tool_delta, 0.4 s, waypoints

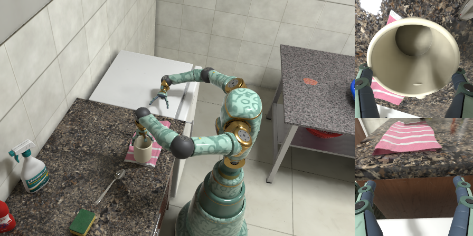R -5 1254 1364, -21 25 -94, -98 0 22, 83, tips 0 -49 96, 0 49 97. L -69 1144 991, 0 100 0, -97 0 -23, 76, tips 0 43 97, 0 -44 97. Camera 1272, 5 70 71, 100 -8 0

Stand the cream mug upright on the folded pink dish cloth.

R500500500500500500499i500499500 L410469500500500500485t500463498i500556488
